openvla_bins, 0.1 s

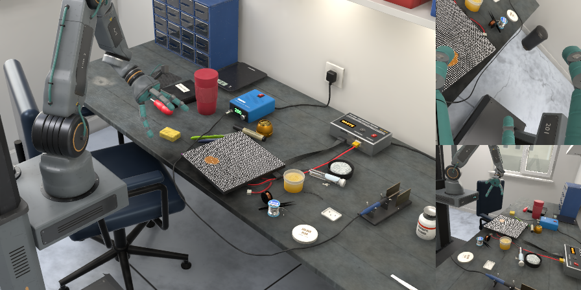R -152 -89 1865, 65 75 -14, -57 36 -74, 142, tips 0 -82 147, 71 41 147, -71 41 147. Camera 1209, 0 -83 -56

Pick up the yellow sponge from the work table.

128 128 128 128 128 128 255 128 129 128 127 128 128 129 128 128
